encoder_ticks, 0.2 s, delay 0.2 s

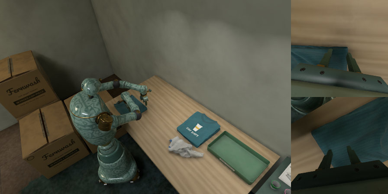R joints 67 -3 -84 88 98 -113 134, 369 102 84, 0 6 -100, 15 99 6, 46. L joints 81 10 -89 61 106 -102 -105, 557 71 81, 0 6 -100, -15 -99 -6, 46. Torso joints 345. Base. Camera -8 -1211 1428, 31 68 -67, 84 -52 -14
2815,2016,1094,3054,3159,761,3569,46,2965,2158,1040,2743,3257,893,858,46,345,0,0,2048

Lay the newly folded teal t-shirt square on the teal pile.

2754,2177,1093,3264,3105,797,3477,46,2960,2114,985,2782,3256,869,1077,46,345,0,0,2048
